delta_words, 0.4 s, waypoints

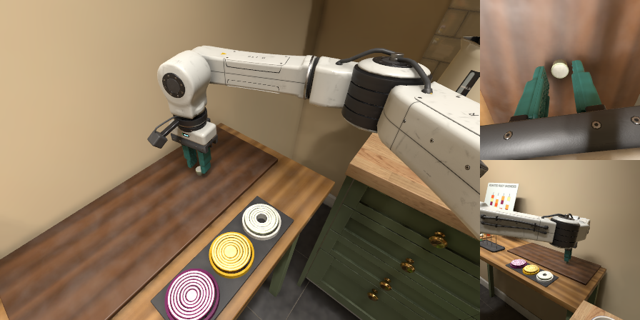R -102 414 420, 0 100 0, -87 0 49, 31. Base. Camera 460, 0 69 72, 100 0 0

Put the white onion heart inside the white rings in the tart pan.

R down 11 tipaway 0 B500500500
